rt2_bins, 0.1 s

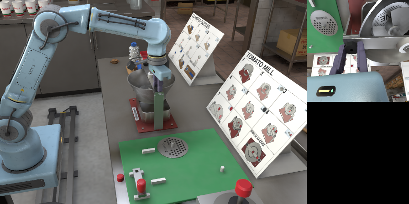R 588 -34 192, 0 0 -100, -18 98 0, 25. Base. Camera 381 -883 660, 19 83 -53, 98 -22 0

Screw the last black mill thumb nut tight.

0 130 128 128 128 128 87 200 128 128 128
